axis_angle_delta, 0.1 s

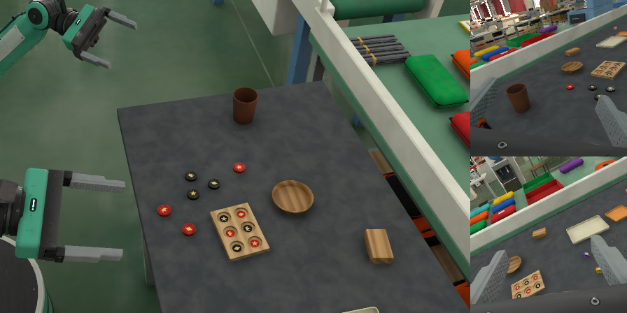R 518 -490 355, 95 -13 -27, -19 -96 -22, 91. L 602 131 212, 74 -67 -7, -64 -67 -38, 110. Camera 509 -956 958, 25 65 -72, 96 -29 7

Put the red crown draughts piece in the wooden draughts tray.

right position: 1.5 1.5 -4.8; rotation: 0.42 0.89 0.16 6.3; gripper: 8.3
left position: 0.0 0.0 0.0; rotation: -0.67 -0.74 -0.05 0.1
